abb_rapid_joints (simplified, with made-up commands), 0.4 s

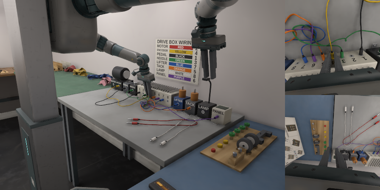R joints 106 88 -114 131 -106 74 -129, 450 -464 295, 24 -1 -97, 9 100 1, 23. L joints 62 25 -94 90 -130 71 -106, 628 96 46, 24 0 -97, 0 100 0, 13. Torso joints 873. Base. Camera -338 -924 460, 64 72 -28, 75 -66 0
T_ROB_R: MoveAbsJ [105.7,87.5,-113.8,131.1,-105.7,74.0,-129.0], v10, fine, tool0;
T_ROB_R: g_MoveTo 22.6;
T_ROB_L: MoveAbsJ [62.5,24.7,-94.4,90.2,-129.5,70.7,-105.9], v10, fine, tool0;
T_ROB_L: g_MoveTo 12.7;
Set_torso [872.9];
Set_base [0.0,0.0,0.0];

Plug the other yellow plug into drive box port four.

T_ROB_R: MoveAbsJ [99.8,83.4,-115.7,137.6,-115.5,77.4,-91.2], v100, fine, tool0;
T_ROB_L: MoveAbsJ [62.3,24.8,-94.6,90.9,-130.7,70.8,-104.9], v10, fine, tool0;
T_ROB_L: g_MoveTo 27.7;
Set_base [-0.1,0.0,0.0];
